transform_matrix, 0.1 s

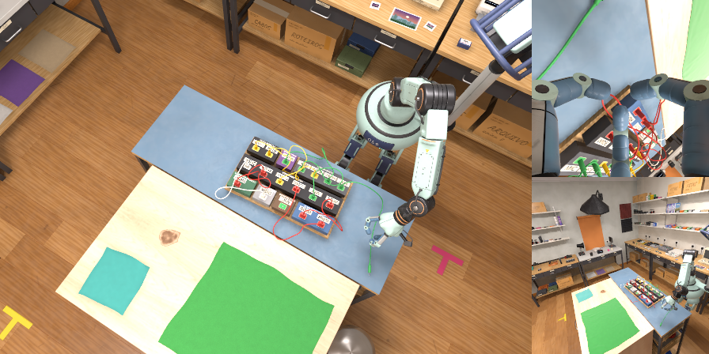R 548 149 118, 47 -29 -83, 47 -72 51, 24, tips 0 -20 133, 17 10 133, -17 10 132. Base. Camera 1089 -24 1626, -34 -18 -92, -51 86 2
matrix: 0.749 0.466 0.471 0.548 0.629 -0.723 -0.286 0.149 0.207 0.511 -0.834 0.118; gripper: 0.024; thumb: 0.000 -0.020 0.133; index: 0.017 0.010 0.133; middle: -0.017 0.010 0.132
base: 0.000 0.000 0.000

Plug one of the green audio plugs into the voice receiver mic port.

matrix: 0.725 0.432 0.537 0.566 0.592 -0.789 -0.165 0.173 0.352 0.437 -0.827 0.098; gripper: 0.023; thumb: 0.000 -0.021 0.133; middle: -0.017 0.010 0.133
